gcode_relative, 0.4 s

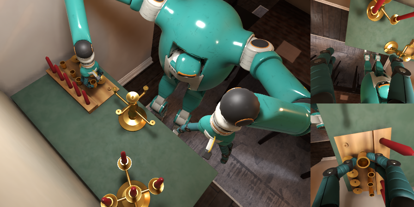R 369 -357 125, 0 0 -100, 96 -27 -1, 20, tips 0 -19 145, 12 18 146, -12 19 146. L 489 208 442, 0 0 -100, 0 -100 0, 126, tips 0 75 145, 12 -74 147, -12 -74 147. Base. Camera 746 138 1014, -44 -17 -88, -52 85 10

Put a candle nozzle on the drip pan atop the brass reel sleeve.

T1 G91 G1 X-2.3 Y14.1 Z81.1 A0.3 B0.0 C16.5 S5.0
